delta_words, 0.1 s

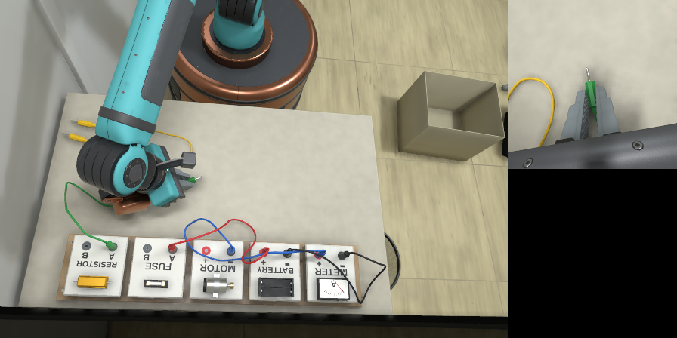R -53 773 269, 44 87 20, 41 0 -91, 10. Camera 789, 11 92 36, 99 -12 0

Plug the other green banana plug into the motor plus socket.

R up 14 tipnear 1 close 10
